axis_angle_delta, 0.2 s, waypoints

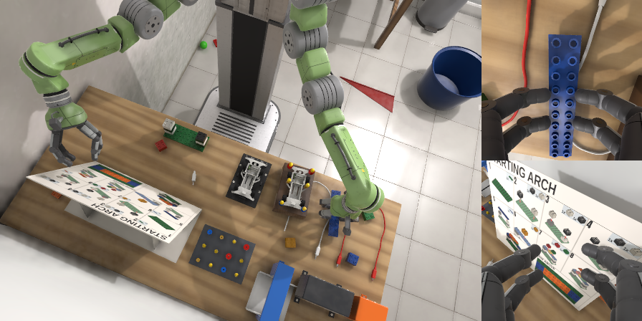R 643 -231 255, 55 42 -72, 60 -80 0, 50, tips 18 -33 147, 18 33 147, -18 33 147, -18 -33 147. L 463 524 22, 1 0 -100, 21 -98 0, 25, tips 18 22 131, 18 -20 130, -18 -20 130, -18 21 130. Base. Camera 784 248 1088, -33 -8 -94, -36 93 5

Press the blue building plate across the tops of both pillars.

right position: 0.0 0.0 0.0; rotation: 0.99 -0.11 0.01 0.1; thumb: 0.0 0.0 0.0; index: 0.0 0.0 0.0; middle: 0.0 0.0 0.0; ring: 0.0 0.1 0.0
left position: -0.1 -0.1 4.2; rotation: -0.50 0.63 -0.59 0.8; gripper: 1.1; thumb: 0.0 -0.7 -0.4; index: 0.0 1.3 -0.6; middle: 0.0 1.2 -0.5; ring: 0.0 -1.4 -0.6
base: 0.0 0.0 0.0
